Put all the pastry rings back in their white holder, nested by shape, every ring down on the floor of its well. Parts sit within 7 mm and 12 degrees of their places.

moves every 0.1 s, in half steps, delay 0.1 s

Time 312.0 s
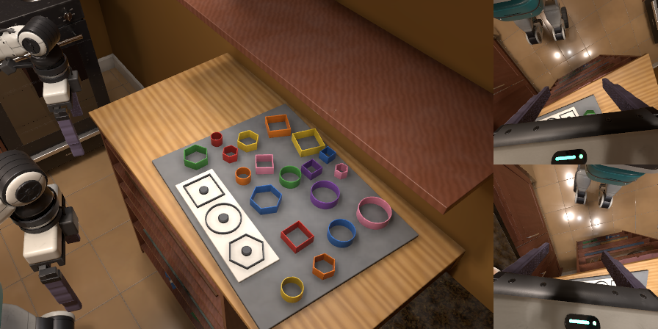C549 R421687346500600500475500597128e371648298 L399693441500600500475500597128e330654452

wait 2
L506504500499502498500
L513512502500506497500
L521522503500510494500
L530528501501514492500e507516523
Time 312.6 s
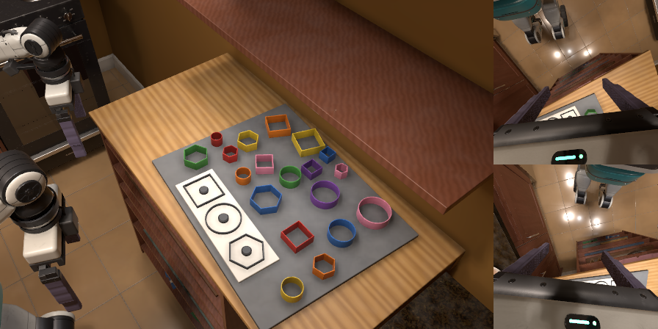C549 R421687346500600500475500597128e371648298 L401696442502600500479501598128e330655454

L537534500500520487500e508522530
L544538499501524483500e507526533
L551540498501526480500e507530536
L559540494500530476500e506536540
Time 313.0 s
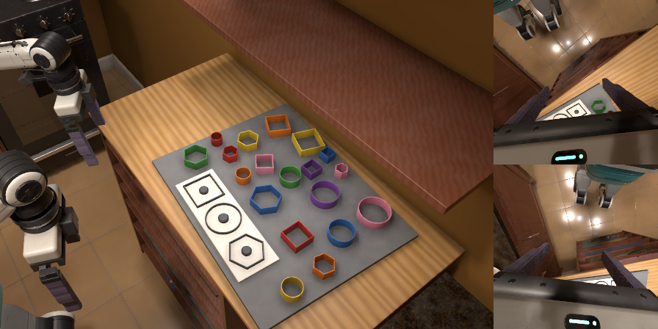C549 R421687346500600500475500597128e371648298 L409703441512599500494501600128e332659459

L562540489501536470500e504542544
L567534482501538465500e502548548
L570522477500540457500e499552551
L570508471502544451500e493558553
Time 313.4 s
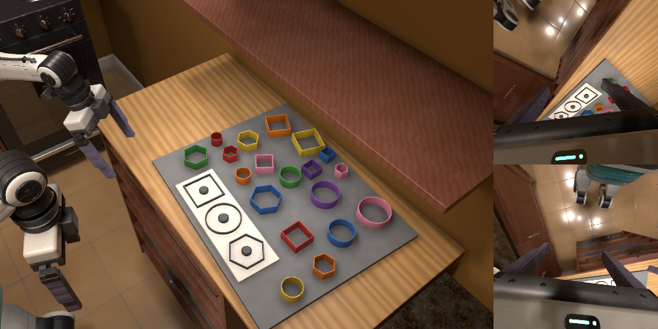C549 R421687346500600500475500597128e371648298 L424711438534594494522498598128e334668468

L566490467504544444500e489564552
L558468463506544437500e482568550
L548444461509544431500e475570548
L535418467513538423500e470570545
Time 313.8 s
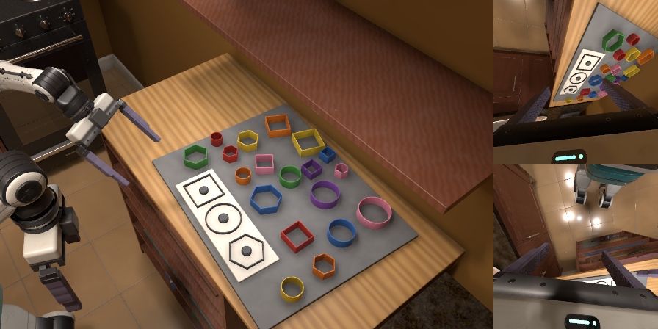C549 R421687346500600500475500597128e371648298 L438707431568571480549478584128e331681479

L526394478515530419500e466564537
L520376493516520418500
L519370507514510422500
L518372511514506430500e484514509
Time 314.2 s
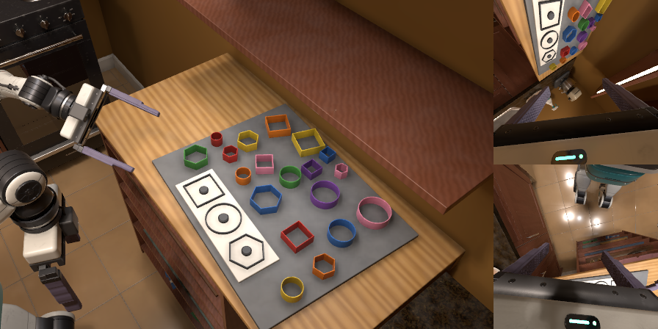C549 R421687346500600500475500597128e371648298 L443682427592524470538439570128e325694487

L513380510513504436500e491500502
L504392502516508442500e499496498
L491410487521514448500e497496500
L475428468526518451500e496492498
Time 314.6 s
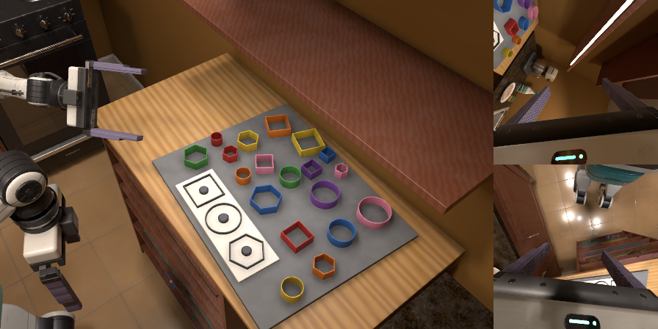C549 R421687346500600500475500597128e371648298 L444655427591480463505418557128e322695488

L455446451536524453500
L438466437546528455500
L422486430554528456500e486498502
L406512425564530458500e481500503
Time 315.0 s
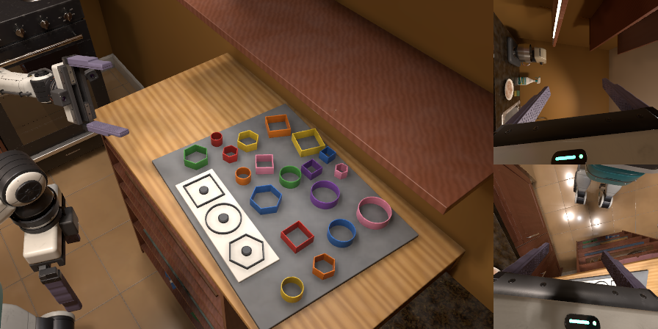C549 R421687346500600500475500597128e371648298 L431647414571468437483406528128e320694488

L400540430570530461500
L404568443573528466500
L412590462576526472500
L426608485577522479500
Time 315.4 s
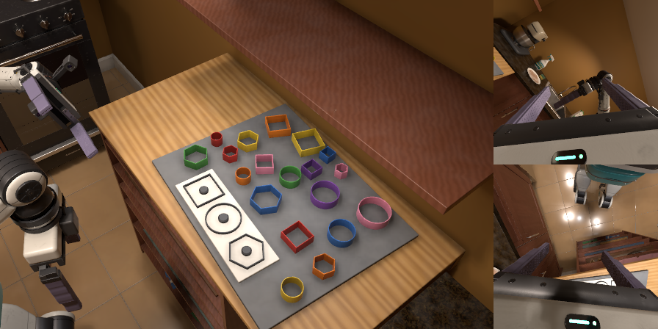C549 R421687346500600500475500597128e371648298 L410661402549495413459411482128e313693488

L438620511575518486500
L451624535573514493500
L460620555571508497500
L466610571569504501500
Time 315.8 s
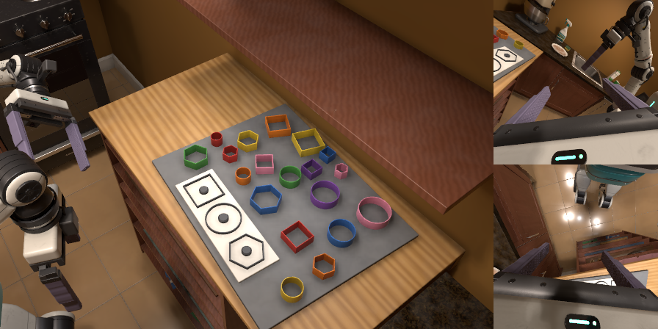C549 R421687346500600500475500597128e371648298 L399688409542540418449436443128e308695489

L470600584565502505500
L473588594559498507500
L476574597553494510500
L474560596548492509500
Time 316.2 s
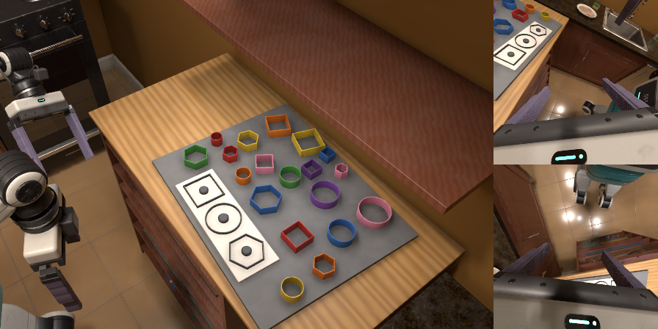C549 R421687346500600500475500597128e371648298 L392707429541573445452466419128e304696489

L476546592543492510500e486498499
L475536585538490510500e489494496
L476528576532490509500
L478522566528490508500
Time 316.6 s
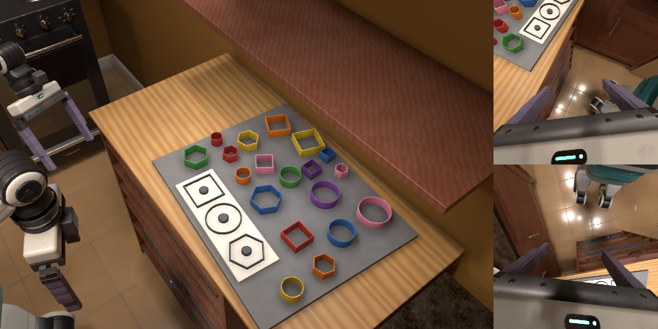C549 R421687346500600500475500597128e371648298 L387716448538588471460487409128e301697489

L482514555523492509500
L484508543518494508500
L488506532512494505500
L493504519507496502500
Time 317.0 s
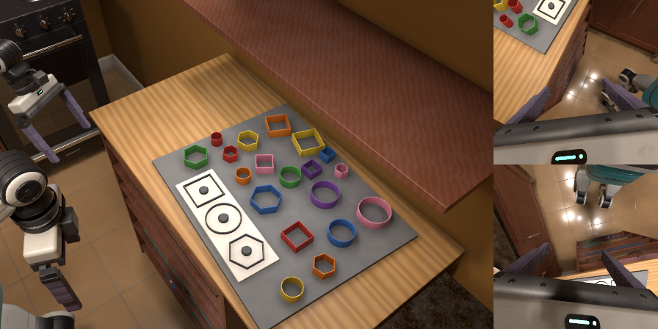C549 R421687346500600500475500597128e371648298 L384718458535592485465498406128e301697489

L497502508
hold
hold
B501500499
B507500493
